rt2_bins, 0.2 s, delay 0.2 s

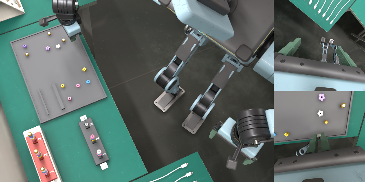R 389 -416 865, 0 0 -100, -33 -94 0, 12. L 426 284 1056, 0 0 -100, 0 -100 0, 110. Base. Camera 833 216 2099, -32 -22 -92, -64 76 4

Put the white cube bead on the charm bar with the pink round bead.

0 150 157 135 129 127 127 235 128 128 128 128 128 128 0 128 128 128
